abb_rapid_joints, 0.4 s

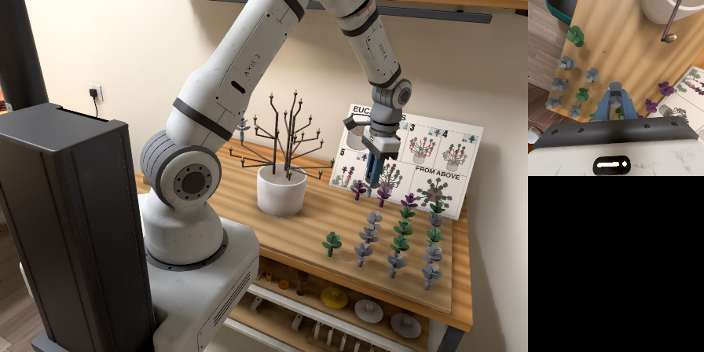R joints 32 30 107 0 43 23, 497 -273 1042, 0 0 -100, 82 57 0, 19. Torso joints 613. Base. Camera -368 -353 1466, 80 36 -48, 44 -90 5
MoveAbsJ [32.1,30.2,106.6,0.2,42.9,23.3], vmax, fine, tool0;
g_MoveTo 19.0;
Set_torso [612.7];
Set_base [0.0,0.0,0.0];

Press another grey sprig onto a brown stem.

MoveAbsJ [32.1,16.2,122.5,0.2,41.6,24.0], vmax, fine, tool0;
g_MoveTo 0.0;
Set_base [0.1,0.0,0.0];
